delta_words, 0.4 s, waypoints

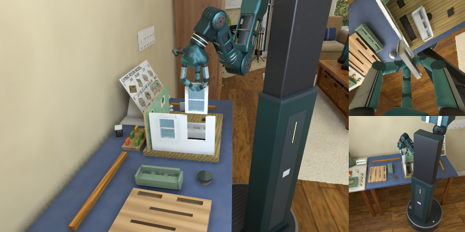R 66 305 844, 3 100 7, 95 -5 29, 12, tips 0 -10 148, 20 12 153, -9 5 148. Base. Camera 631, -2 44 90, 100 5 0

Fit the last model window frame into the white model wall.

R left 1 down 74 away 1 tipaway 1 tipright 1 close 12t500507496i476486486m512494492
